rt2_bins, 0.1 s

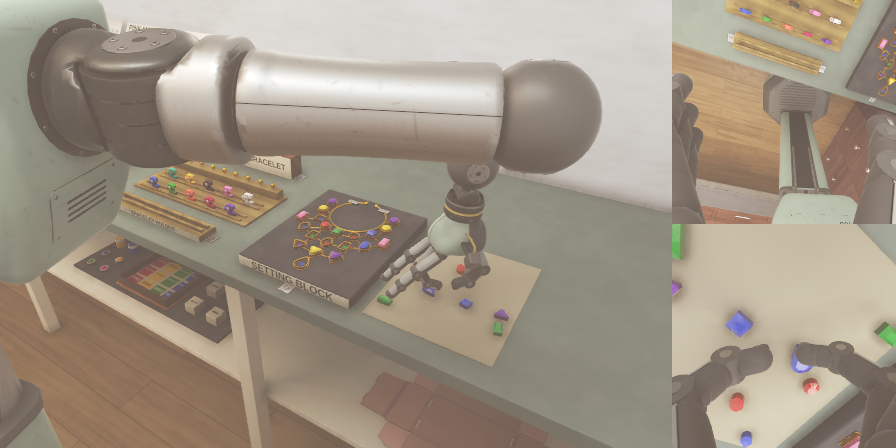R 389 -503 36, -4 6 -100, -44 90 7, 16, tips 0 -17 129, 23 102 129, 0 16 131, -23 102 129. L 541 141 495, 0 0 -100, 0 -100 0, 126, tips 0 76 145, 23 -74 147, 0 -74 147, -23 -74 147. Base. Camera -313 -558 589, 80 29 -53, 33 -94 -1

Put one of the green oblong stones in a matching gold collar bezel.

0 122 114 126 128 128 115 223 128 128 128 128 128 128 128 128 128 128 128 128 128 128 128 128 128 128 0 128 128 128 128 128 128 128 128 128 128 128 128 128 128 128
